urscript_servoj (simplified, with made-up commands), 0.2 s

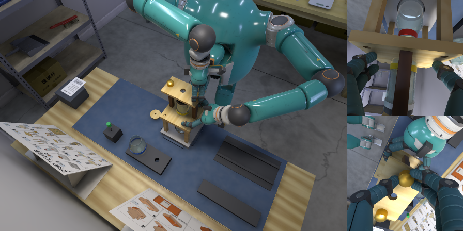R joints 133 37 -92 79 125 -89 44, 448 13 334, 1 0 -100, 92 38 1, 17, tips 0 -18 144, 12 16 146, -12 16 146. L joints 96 58 -85 97 -36 48 27, 448 0 192, -18 -76 -63, 98 -17 -7, 92, tips 0 56 146, 12 -54 147, -12 -53 147. Torso joints 471. Base. Camera 913 129 943, -48 -22 -85, -37 93 -3
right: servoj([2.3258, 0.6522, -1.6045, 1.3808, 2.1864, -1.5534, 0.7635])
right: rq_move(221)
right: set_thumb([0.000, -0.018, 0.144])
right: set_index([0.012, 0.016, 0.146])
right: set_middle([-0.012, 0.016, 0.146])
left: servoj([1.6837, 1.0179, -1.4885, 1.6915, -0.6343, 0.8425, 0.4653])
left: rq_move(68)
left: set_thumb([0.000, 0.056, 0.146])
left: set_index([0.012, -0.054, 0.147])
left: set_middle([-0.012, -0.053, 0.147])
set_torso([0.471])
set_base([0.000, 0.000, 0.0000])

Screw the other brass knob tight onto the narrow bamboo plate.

right: servoj([2.3972, 0.6478, -1.7007, 1.3777, 2.2587, -1.5100, 1.2365])
right: rq_move(251)
right: set_thumb([0.000, 0.009, 0.130])
right: set_index([0.012, -0.006, 0.136])
right: set_middle([-0.012, -0.008, 0.135])
left: servoj([1.6884, 1.0202, -1.4961, 1.7010, -0.6482, 0.8346, 0.4699])
left: rq_move(65)
left: set_thumb([0.000, 0.057, 0.145])
left: set_index([0.012, -0.055, 0.147])
left: set_middle([-0.012, -0.054, 0.147])
set_torso([0.469])
